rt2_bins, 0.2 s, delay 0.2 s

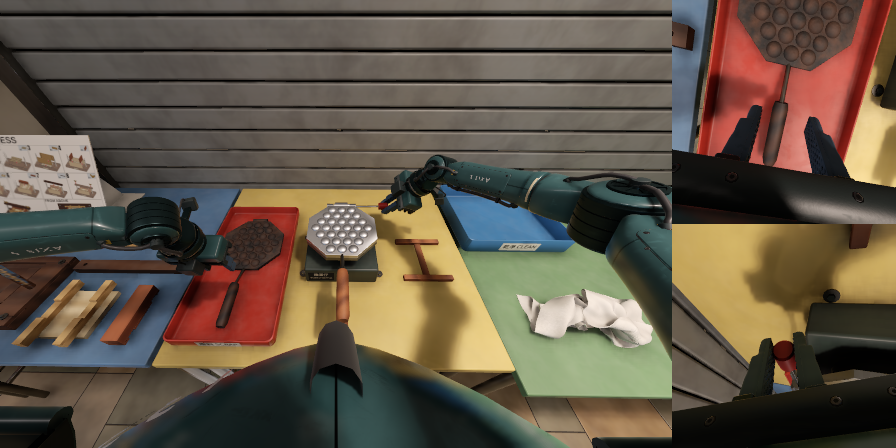R 651 -156 109, 31 47 -83, -94 1 -35, 21. L 410 270 136, 30 0 -95, -1 -100 -1, 46. Base. Head 0 45. Camera 111 0 568, 71 0 -70, 0 -100 0

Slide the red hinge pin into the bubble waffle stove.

0 128 145 128 127 128 128 255 128 128 128 128 128 128 149 128 128 128 128 128
